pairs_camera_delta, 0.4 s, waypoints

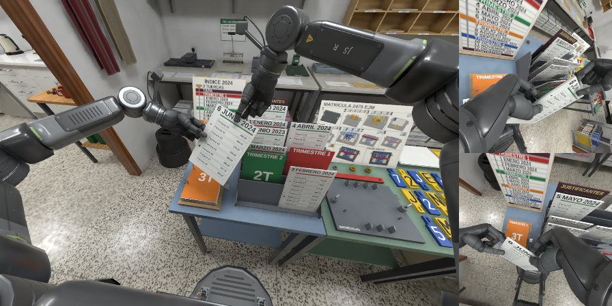R 24 -102 448, -55 81 20, 25 -6 97, 0, tips 14 38 124, 24 54 125, 6 53 125, -10 43 56, -22 42 51. L -78 -60 489, 80 56 -22, -34 13 -93, 3, tips 15 -36 125, 24 -54 126, 6 -54 126, -10 -41 66, -21 -40 59. Base. Head 8 45. Camera 600, 0 -70 -71

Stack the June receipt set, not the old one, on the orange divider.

R: position x=+2 y=-2 z=+0 rotation rx=-0.1 ry=+0.0 rz=+0.1 grip=+6 thumb thumb_x=+0 thumb_y=-4 thumb_z=-1 index index_x=+0 index_y=+4 index_z=-1 middle middle_x=+0 middle_y=+4 middle_z=+0 ring ring_x=+0 ring_y=+0 ring_z=+0 little little_x=+1 little_y=-1 little_z=+1 | L: position x=-6 y=+10 z=+2 grip=-3 thumb thumb_x=+1 thumb_y=-19 thumb_z=-6 index index_x=-2 index_y=+10 index_z=-3 middle middle_x=+0 middle_y=+6 middle_z=-4 ring ring_x=+0 ring_y=+0 ring_z=-2 little little_x=+0 little_y=+0 little_z=-3 | base forward=+0 left=+0 turn_left=+0.0
